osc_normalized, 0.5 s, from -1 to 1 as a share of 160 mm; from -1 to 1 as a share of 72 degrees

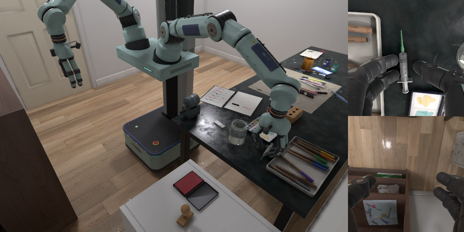R 622 119 956, 0 0 -100, 0 100 0, 107, tips 0 -66 177, 15 64 178, -15 64 178. L 148 927 772, 0 0 -100, 14 -99 0, 25, tips 0 25 176, 15 -23 178, -15 -24 178. Camera 883 1191 1443, -52 -61 -59, -76 65 -1

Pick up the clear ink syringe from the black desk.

[0.000, 0.002, -0.001, 0.000, 0.000, 0.000, -0.41, 0.000, 0.000, 0.000, 0.000, 0.000, 0.000, 0.000, 0.000, 0.000, -0.001, 0.001, -0.009, 0.000, 0.000, 0.000, 0.77, 0.000, -0.029, 0.000, 0.000, 0.032, 0.001, 0.000, 0.024, -0.002]
